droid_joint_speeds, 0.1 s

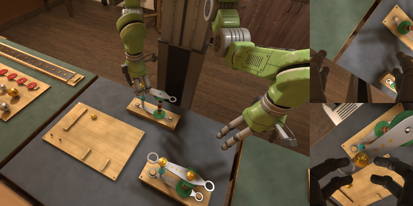R joints -32 -36 71 82 110 159 86, 350 -27 1029, 0 0 -100, 55 84 0, 39, tips 18 -26 131, 18 29 131, -18 24 131, -18 -24 130. L joints 30 -20 81 57 105 165 -159, 422 395 1081, 0 0 -100, 59 -81 0, 126, tips 18 74 147, 18 -74 147, -18 -74 147, -18 74 147. Torso joints 842. Base. Camera 768 258 1540, -57 -28 -77, -45 89 1

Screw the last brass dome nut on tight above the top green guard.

[0.00, 0.00, 0.00, 0.00, 0.00, 0.00, 0.00, 0.72, 0.000, 0.000, 0.000, 0.000, -0.009, 0.001, 0.000, 0.000, 0.000, 0.000, 0.000, 0.000, 0.00, 0.00, 0.00, 0.00, 0.00, 0.00, 0.00, 0.00, 0.000, 0.000, 0.000, 0.000, 0.000, 0.000, 0.000, 0.000, 0.000, 0.000, 0.000, 0.000, 0.000, 0.000, 0.000, 0.00]
